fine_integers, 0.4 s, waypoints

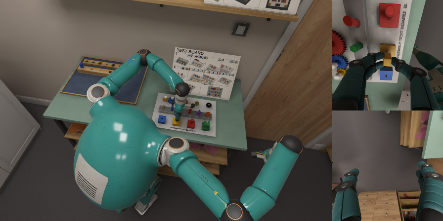R 272 -555 1013, 0 0 -100, 89 46 0, 126, tips 0 -75 146, 12 74 147, -12 74 147. L 356 -73 887, 0 1 -100, -88 -47 -1, 11, tips 0 14 145, 12 -14 146, -12 -14 146. Base. Camera -239 -380 1824, 50 33 -80, 60 -79 5
27169,-55514,101322,-16343,-26806,-28,12610,0,-7492,14557,1151,7367,14672,-1152,7367,14672,35646,-7280,88673,-26878,16042,81,1111,0,1400,14483,1152,-1432,14635,-1151,-1410,14636,0,0,0

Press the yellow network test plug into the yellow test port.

27172,-55512,101343,-16344,-26805,-31,12610,0,-7487,14560,1151,7360,14675,-1152,7360,14675,35703,-7305,88278,-26904,16030,62,0,0,-174,13764,1152,-159,14151,-1152,-130,14151,1,-13,-1
